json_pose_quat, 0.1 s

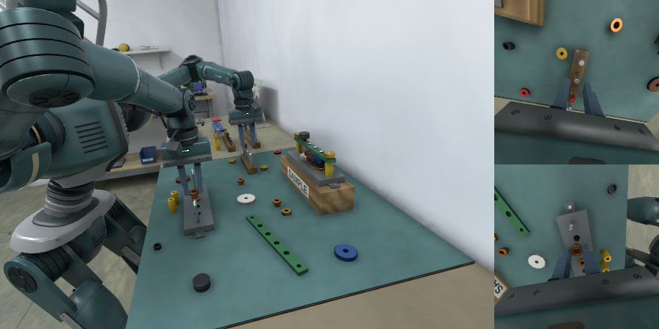R 340 -32 91, 0 0 -100, -93 -38 0, 22. L 420 303 99, 0 0 -100, -93 -38 0, 25. Base. Camera 595 -593 384, -19 91 -37, 98 17 -8
{"right": {"position": [0.340, -0.032, 0.091], "rotation": [0.001, -0.830, 0.558, -0.002], "gripper": 0.022}, "left": {"position": [0.420, 0.303, 0.099], "rotation": [0.001, 0.830, -0.558, -0.001], "gripper": 0.025}, "base": [0.000, 0.000, 0.000]}

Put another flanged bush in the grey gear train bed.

{"right": {"position": [0.339, -0.032, 0.085], "rotation": [0.002, -0.830, 0.558, -0.002], "gripper": 0.000}}
